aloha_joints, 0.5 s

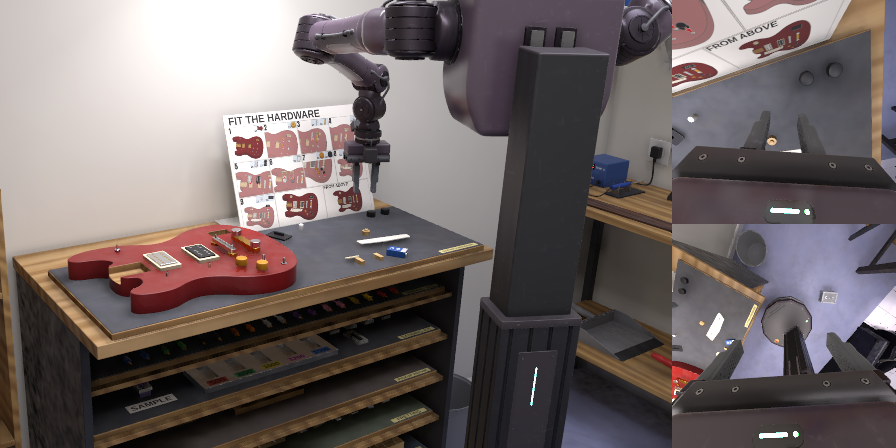R joints 157 53 -120 141 -77 44 -157, 306 -192 438, 0 1 -100, -51 -86 0, 110. L joints 80 29 -107 73 -67 -2 -43, 535 175 107, 0 0 -100, 4 -100 0, 35. Torso joints 916. Base. Camera -1466 696 714, 92 -21 -32, -20 -98 5
[1.399, 0.504, -1.860, 1.278, -1.169, -0.037, -0.746, 0.32, 2.748, 0.926, -2.102, 2.460, -1.349, 0.765, -2.737, 1.00, 0.916, 0.000, 0.000, 0.000]

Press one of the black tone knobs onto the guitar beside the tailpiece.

[1.300, 0.229, -1.902, 0.835, -1.092, 0.056, -0.867, 0.32, 2.749, 0.927, -2.099, 2.463, -1.348, 0.767, -2.733, 1.00, 0.916, 0.000, 0.000, 0.000]
